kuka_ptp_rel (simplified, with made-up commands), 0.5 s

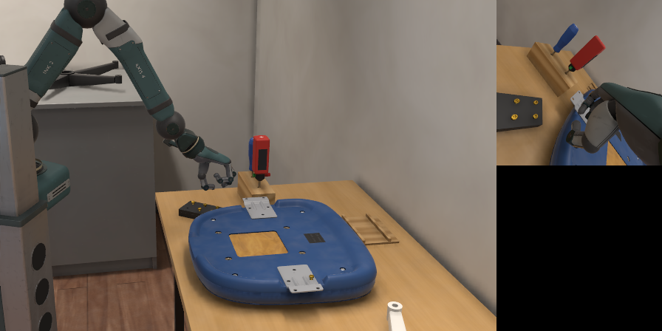R joints 61 27 126 -16 -8, 315 -445 115, -3 -14 -99, 58 -81 10, 8, tips 18 30 106, 18 64 108, 7 43 74. Torso joints 560. Base. Camera -1284 -861 787, 92 19 -34, 21 -98 3

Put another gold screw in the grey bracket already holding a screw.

PTP_REL {A1 -5.64, A2 6.59, A3 2.46, A4 -6.98, A5 6.85}
GRIP(7.9)
